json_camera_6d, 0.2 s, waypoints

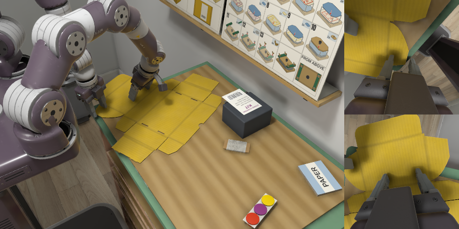R -124 -89 1289, -29 52 81, 59 -56 57, 75. L -267 -21 1223, 11 69 72, -58 63 -52, 43. Base. Camera 814, -6 -74 -67
{"right": {"position": [-0.124, -0.089, 1.289], "rotation": [-0.752, -0.644, 0.142, 0.592, -0.565, 0.574], "gripper": 0.075}, "left": {"position": [-0.267, -0.021, 1.223], "rotation": [0.810, 0.356, -0.465, -0.576, 0.630, -0.521], "gripper": 0.043}, "base": [0.000, 0.000, 0.000]}

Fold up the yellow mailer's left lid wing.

{"right": {"position": [-0.124, -0.085, 1.292], "rotation": [-0.751, -0.644, 0.144, 0.594, -0.564, 0.573], "gripper": 0.075}, "left": {"position": [-0.267, -0.019, 1.225], "rotation": [0.812, 0.353, -0.465, -0.573, 0.632, -0.522], "gripper": 0.043}, "base": [0.000, 0.000, 0.000]}
